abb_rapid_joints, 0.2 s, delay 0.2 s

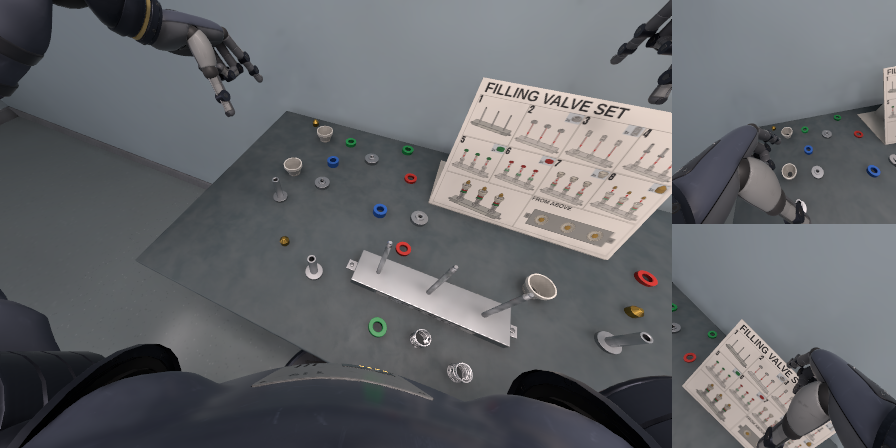R joints 142 70 -109 100 89 -88 37, 500 -399 353, 0 0 -100, 99 -17 0, 71, tips 15 -12 123, 15 105 124, 6 43 74, -10 40 66, -21 39 60. L joints 95 61 -68 105 95 -70 46, 537 193 293, -8 -45 -89, -98 18 0, 71, tips 15 12 123, 15 -105 124, 6 -44 75, -10 -40 67, -21 -38 60. Torso joints 685. Base. Camera 121 4 504, 55 3 -83, 6 -100 0
T_ROB_R: MoveAbsJ [142.0,70.4,-108.8,100.4,89.4,-87.6,37.2], vmax, fine, tool0;
T_ROB_R: g_MoveTo 71.4;
T_ROB_R: Set_thumb [15.1,-12.1,123.1];
T_ROB_R: Set_index [15.4,105.3,123.8];
T_ROB_R: Set_middle [6.0,43.4,74.2];
T_ROB_R: Set_ring [-9.8,39.9,66.2];
T_ROB_R: Set_little [-21.5,39.0,59.8];
T_ROB_L: MoveAbsJ [94.7,60.7,-67.8,105.2,95.4,-70.1,45.9], vmax, fine, tool0;
T_ROB_L: g_MoveTo 71.4;
T_ROB_L: Set_thumb [15.1,12.2,123.0];
T_ROB_L: Set_index [15.0,-105.0,123.8];
T_ROB_L: Set_middle [6.0,-43.5,74.6];
T_ROB_L: Set_ring [-9.9,-39.7,66.8];
T_ROB_L: Set_little [-21.2,-38.5,60.1];
Set_torso [685.0];
Set_base [0.0,0.0,0.0];

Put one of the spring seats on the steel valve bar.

T_ROB_R: MoveAbsJ [135.1,75.5,-108.9,111.0,89.1,-77.9,43.0], vmax, fine, tool0;
T_ROB_R: g_MoveTo 42.8;
T_ROB_R: Set_thumb [15.2,8.5,124.3];
T_ROB_R: Set_index [15.4,84.3,125.1];
T_ROB_R: Set_middle [6.0,43.4,74.1];
T_ROB_R: Set_ring [-9.8,40.0,66.1];
T_ROB_R: Set_little [-21.3,39.0,59.7];
T_ROB_L: MoveAbsJ [86.1,56.8,-68.4,100.8,98.8,-64.4,30.1], vmax, fine, tool0;
T_ROB_L: g_MoveTo 43.9;
T_ROB_L: Set_thumb [15.3,-6.1,124.7];
T_ROB_L: Set_index [15.0,-85.6,125.5];
T_ROB_L: Set_middle [6.2,-44.0,74.1];
T_ROB_L: Set_ring [-9.8,-39.8,67.2];
T_ROB_L: Set_little [-20.6,-38.6,60.8];
